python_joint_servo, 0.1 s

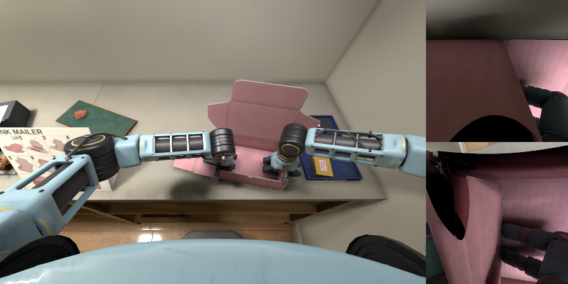R joints 70 58 -105 115 63 -75 -14, 366 -252 -3, -2 -15 -99, 20 97 -15, 7, tips 19 -12 107, 19 12 105, -19 12 106, -19 -12 106. L joints 56 13 -90 94 -137 82 162, 411 -29 0, 23 -2 -97, 21 98 3, 0, tips 19 8 107, 19 -5 106, -19 -5 107, -19 7 107. Torso joints 770. Base. Head 0 58. Camera 119 0 606, 53 0 -85, 0 -100 0
right.servo_j([1.222, 1.012, -1.824, 2.008, 1.096, -1.313, -0.240])
right.gripper.move(0.007)
right.move_thumb(0.019, -0.012, 0.107)
right.move_index(0.019, 0.012, 0.105)
right.move_middle(-0.019, 0.012, 0.106)
right.move_ring(-0.019, -0.012, 0.106)
left.servo_j([0.980, 0.229, -1.572, 1.644, -2.389, 1.439, 2.819])
left.gripper.move(0.000)
left.move_thumb(0.019, 0.008, 0.107)
left.move_index(0.019, -0.005, 0.106)
left.move_middle(-0.019, -0.005, 0.107)
left.move_ring(-0.019, 0.007, 0.107)
torso.move(0.770)
base.move(0.000, 0.000, 0.000)
head.move(-0.001, 1.011)

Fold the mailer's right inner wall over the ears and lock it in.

right.servo_j([1.224, 1.037, -1.816, 2.022, 1.110, -1.295, -0.258])
right.gripper.move(0.014)
right.move_thumb(0.019, -0.016, 0.107)
right.move_index(0.019, 0.016, 0.105)
right.move_middle(-0.019, 0.016, 0.106)
right.move_ring(-0.019, -0.015, 0.106)
left.servo_j([0.976, 0.243, -1.573, 1.656, -2.397, 1.421, 2.818])
left.move_thumb(0.019, -0.002, 0.100)
left.move_index(0.019, 0.008, 0.095)
left.move_middle(-0.019, 0.008, 0.095)
left.move_ring(-0.019, -0.008, 0.094)
